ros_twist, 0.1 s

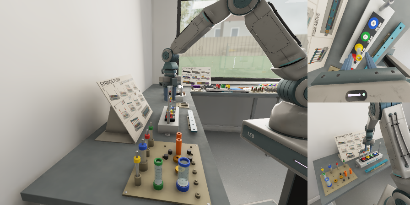R 455 -334 147, -1 1 -100, -97 -26 1, 39. Camera 679 421 338, -17 -95 -26, -98 18 -1

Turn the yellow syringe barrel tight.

twist: {linear: {x: 0.002, y: -0.004, z: -0.009}, angular: {x: 0.06, y: -0.04, z: 1.95}}
gripper: {position: 0.039}
